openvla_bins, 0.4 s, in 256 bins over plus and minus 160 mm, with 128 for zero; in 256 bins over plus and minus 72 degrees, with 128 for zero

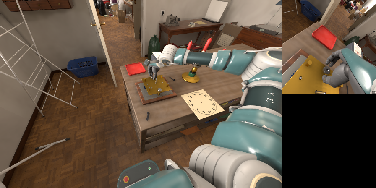R 80 -125 651, 0 65 76, -35 -71 61, 33, tips 15 23 125, 24 71 125, 6 71 126, -10 40 65, -22 39 57. Base. Head -20 50. Camera 1354, 0 -64 -77

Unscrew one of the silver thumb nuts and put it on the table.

128 127 127 128 176 185 87 128 128 128 128 128 128 128 128 128 128 128 128 129 128 129 128 128 128 128 128
